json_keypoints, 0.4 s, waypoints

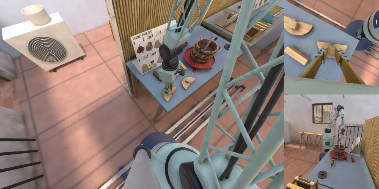R 441 245 804, -1 -24 -97, -100 5 0, 32. Base. Head 31 64. Camera 33 242 1445, 38 23 -90, 51 -86 0
{"arm": {"points": [442.2, 274.0, 920.3, 467.0, 243.7, 804.0, 415.1, 246.4, 803.8]}, "base": [0.0, 0.0, 0.000], "head": [0.539, 1.113]}

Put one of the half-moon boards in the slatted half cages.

{"arm": {"points": [444.4, 273.3, 932.3, 464.1, 243.6, 815.9, 423.4, 245.0, 815.8]}, "base": [0.0, 0.1, 0.000]}
